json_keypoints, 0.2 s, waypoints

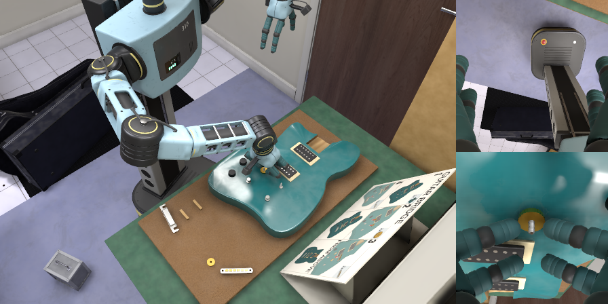R 496 -92 66, 4 25 -97, -99 16 0, 16, tips 19 -16 109, 19 16 109, -19 16 109, -19 -15 109. L 350 217 300, 0 0 -100, 0 -100 0, 112, tips 19 66 131, 19 -66 131, -19 -66 131, -19 66 131. Base. Camera 765 -709 1016, -34 50 -80, 85 53 -3
{"right": {"points": [490.8, -122.0, 182.3, 513.5, -95.3, 66.1, 477.6, -89.3, 66.2], "thumb": [18.6, -16.3, 109.0], "index": [18.6, 16.3, 108.8], "middle": [-18.6, 15.6, 108.9], "ring": [-18.6, -15.4, 108.6]}, "left": {"points": [350.3, 217.1, 419.9, 350.2, 151.1, 300.0, 350.0, 282.8, 299.8], "thumb": [18.6, 66.1, 131.0], "index": [18.6, -66.1, 131.0], "middle": [-18.6, -66.1, 131.0], "ring": [-18.6, 66.1, 131.0]}, "base": [0.0, 0.0, 0.000]}

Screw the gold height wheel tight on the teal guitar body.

{"right": {"points": [497.2, -120.9, 181.9, 498.4, -85.5, 65.8, 466.4, -102.9, 65.9], "thumb": [18.6, -15.9, 108.9], "index": [18.6, 16.2, 108.9], "middle": [-18.6, 15.3, 108.6], "ring": [-18.6, -15.4, 108.4]}, "left": {"points": [350.2, 217.1, 419.9, 350.1, 151.0, 300.0, 350.0, 282.7, 299.7]}, "base": [-0.1, 0.1, 0.000]}
